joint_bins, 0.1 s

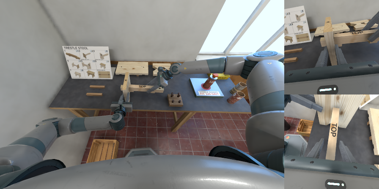R joints 85 42 -112 99 -68 32 -45, 609 -90 117, 6 64 -77, 99 -10 0, 60. L joints 37 34 -87 129 149 88 83, 554 88 124, 94 -9 -34, -10 -99 0, 26. Torso joints 837. Base. Head -4 54. Camera 129 -5 703, 58 -4 -81, -7 -100 0

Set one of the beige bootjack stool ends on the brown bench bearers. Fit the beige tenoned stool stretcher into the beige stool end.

133 132 127 132 126 132 130 119 128 128 128 128 128 128 128 31 128 128 128 128 128 128
